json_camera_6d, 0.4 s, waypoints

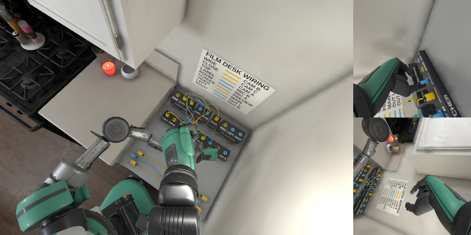R 40 55 445, 56 -13 82, -55 -80 25, 16, tips 15 25 124, 15 68 125, 7 44 74, -10 40 66, -21 39 59. L 182 160 959, 24 -40 89, -92 -40 7, 10, tips 15 -29 124, 15 -64 126, 6 -44 74, -10 -40 66, -21 -39 59. Base. Camera 1028, 8 -35 -93
{"right": {"position": [0.040, 0.055, 0.445], "rotation": [-0.620, 0.589, 0.518, -0.547, -0.798, 0.253], "gripper": 0.016, "thumb": [0.015, 0.025, 0.124], "index": [0.015, 0.068, 0.125], "middle": [0.007, 0.044, 0.074], "ring": [-0.010, 0.040, 0.066], "little": [-0.021, 0.039, 0.059]}, "left": {"position": [0.182, 0.160, 0.959], "rotation": [-0.325, 0.828, 0.457, -0.915, -0.397, 0.068], "gripper": 0.010, "thumb": [0.015, -0.029, 0.124], "index": [0.015, -0.064, 0.126], "middle": [0.006, -0.044, 0.074], "ring": [-0.010, -0.040, 0.066], "little": [-0.021, -0.039, 0.059]}, "base": [0.000, 0.000, 0.000]}

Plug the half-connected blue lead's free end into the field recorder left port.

{"right": {"position": [0.041, 0.055, 0.445], "rotation": [-0.620, 0.589, 0.518, -0.547, -0.798, 0.253], "gripper": 0.016, "thumb": [0.015, 0.025, 0.124], "index": [0.015, 0.069, 0.125], "middle": [0.007, 0.043, 0.073], "ring": [-0.010, 0.040, 0.066], "little": [-0.022, 0.039, 0.059]}, "left": {"position": [0.174, 0.198, 0.882], "rotation": [-0.326, 0.829, 0.456, -0.916, -0.396, 0.066], "gripper": 0.009, "thumb": [0.015, -0.030, 0.124], "index": [0.015, -0.065, 0.125], "middle": [0.006, -0.044, 0.074], "ring": [-0.010, -0.041, 0.065], "little": [-0.021, -0.040, 0.059]}, "base": [0.000, 0.000, 0.000]}
